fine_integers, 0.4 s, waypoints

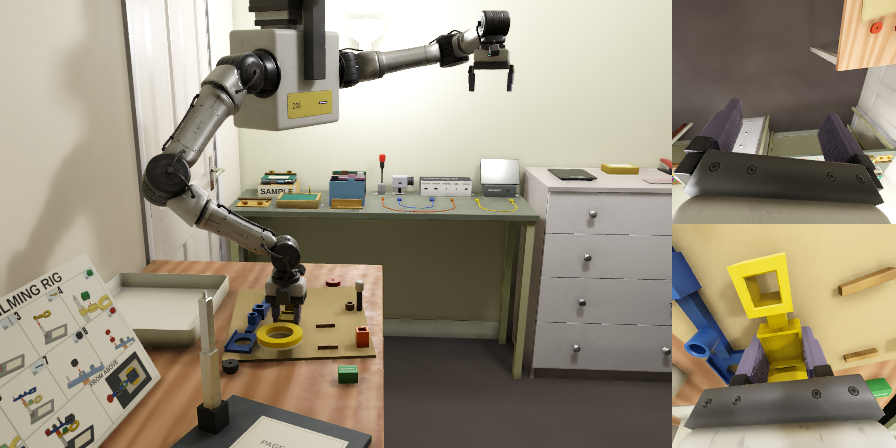R 289 -357 49, 0 0 -100, 87 50 1, 41. L 522 280 592, 4 -7 -100, -97 -25 -2, 94. Base. Camera 1199 -1383 691, -57 77 -28, 81 59 0
28878,-35668,4862,15701,27189,77,4055,52236,27988,59177,24616,-19050,1155,9400,0,0,0

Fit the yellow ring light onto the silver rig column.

29341,-36490,8961,19579,24536,82,3057,52237,27988,59174,24617,-19053,1157,9400,-7,15,-3
